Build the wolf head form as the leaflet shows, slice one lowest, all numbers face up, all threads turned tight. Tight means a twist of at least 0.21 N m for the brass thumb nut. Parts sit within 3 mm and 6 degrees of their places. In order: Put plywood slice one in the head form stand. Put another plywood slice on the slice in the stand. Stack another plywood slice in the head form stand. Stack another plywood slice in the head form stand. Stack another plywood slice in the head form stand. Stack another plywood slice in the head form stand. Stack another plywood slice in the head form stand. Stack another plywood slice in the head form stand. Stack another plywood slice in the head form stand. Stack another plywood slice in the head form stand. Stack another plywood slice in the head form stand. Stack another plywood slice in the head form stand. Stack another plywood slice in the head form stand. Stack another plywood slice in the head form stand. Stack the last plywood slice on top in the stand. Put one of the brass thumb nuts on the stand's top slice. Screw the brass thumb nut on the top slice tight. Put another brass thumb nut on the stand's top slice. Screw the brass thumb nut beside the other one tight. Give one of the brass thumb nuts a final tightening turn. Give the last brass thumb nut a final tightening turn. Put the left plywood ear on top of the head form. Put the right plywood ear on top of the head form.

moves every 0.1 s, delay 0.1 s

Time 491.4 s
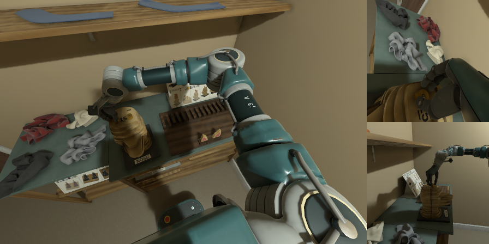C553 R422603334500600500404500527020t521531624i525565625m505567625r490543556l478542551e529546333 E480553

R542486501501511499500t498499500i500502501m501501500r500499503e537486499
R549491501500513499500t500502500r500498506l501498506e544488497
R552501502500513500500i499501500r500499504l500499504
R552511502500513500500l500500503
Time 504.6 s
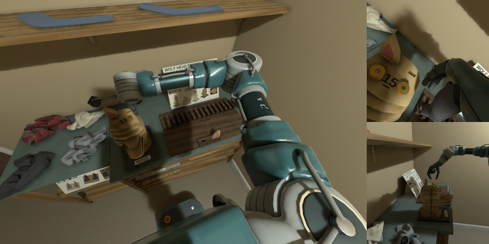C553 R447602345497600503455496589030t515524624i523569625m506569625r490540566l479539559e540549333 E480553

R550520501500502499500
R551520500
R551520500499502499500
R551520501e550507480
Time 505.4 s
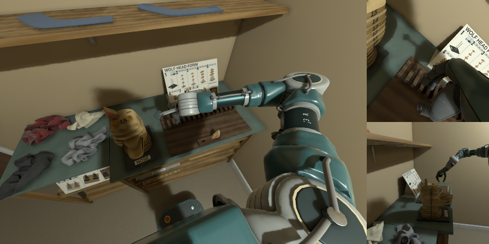C553 R488619346498600502459498591030t515524624i523569625m506569625r490540566l479539559e581557320 E480553

R551520501e540502465
R551519501500502499500e538499463
R550520501500502500500
R550520501
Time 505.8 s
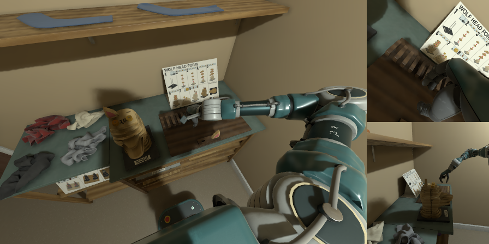C553 R513628347499600501462499592030t515524624i523569625m506569625r490540566l479539559e599557305 E480553

R551520501499502500500
R551520500
R549520501500502499500
R546518501
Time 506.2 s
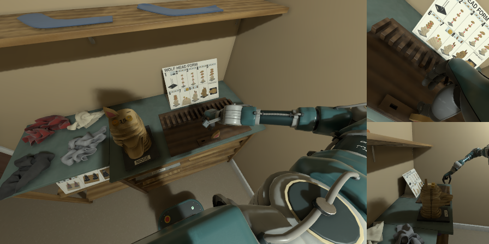C553 R535637348499600500464500593030t515524624i523569625m506569625r490540566l479539559e610556290 E480553

R538515500
R528511500500501500500
R515505500
R504501499
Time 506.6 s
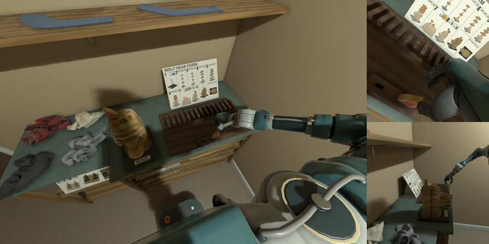C553 R550643349499600500465500594030t515524624i523569625m506569625r490540566l479539559e614554281 E480553

hold
hold
hold
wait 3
R499508499500501499500
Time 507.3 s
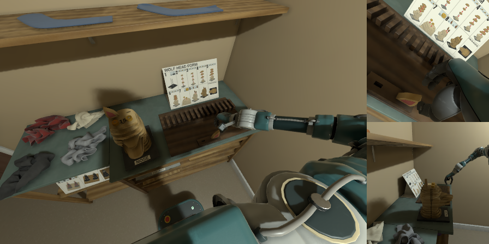C553 R550643349499600500465500594030t515524624i523569625m506569625r490540566l479539559e615554280 E480553

R499517500
R499521501
R499521501
R499521499
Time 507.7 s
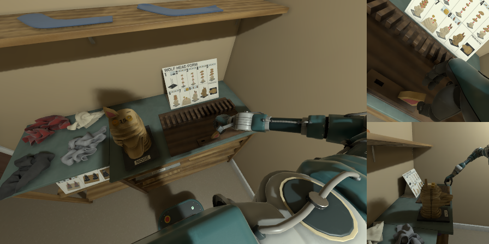C553 R550648349500600500466500594030t515524624i523569625m506569625r490540566l479539559e613555284 E480553

R500520498
R499519499
R499518499500501500500
R499511499
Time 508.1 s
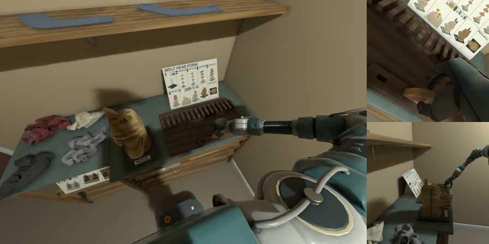C553 R550658349500600500466500594030t515524624i523569625m506569625r490540566l479539559e611558288 E480553

hold
hold
Rt500503500i500498500m500497500
Rt500506500i500496500m500495500
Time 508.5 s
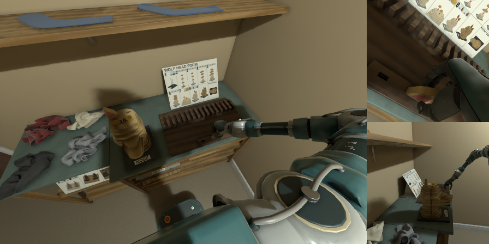C553 R550661349500600500467500594030t515524624i523569625m506569625r490540566l479539559e610560289 E480553

Ri500496500m500495500
Rt500505500i500495500m500495500
Rt500504500i500495500m500495500
Rt500505500i500495500m500495500
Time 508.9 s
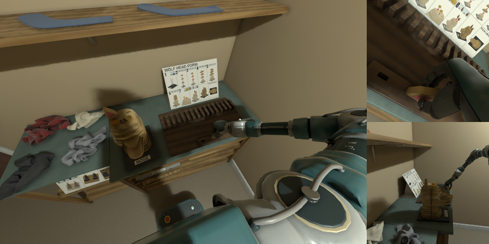C553 R550661349500600500467500594019t515530625i523564625m506563625r490540566l479539559e610560289 E480553

Rt500505500i500495500m500495500
Rt500501500i500499500m500499500
Rt501510496i499496498m500495497r500500499l500500499
Rt502520492i499492496m499491495r500500497l500500497
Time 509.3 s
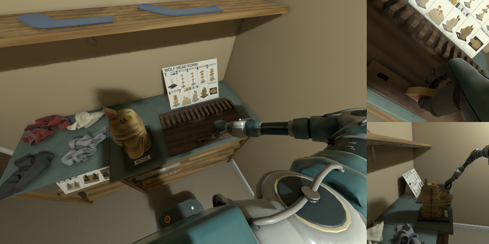C553 R550661349500600500467500594014t515532625i524561626m506560626r490540566l479539559e610559289 E480553

Rt503527489i498488496m499488494l501500497
R499500499t503525490r500500497
Ri498488496r500500497l501501498
Rl501500498
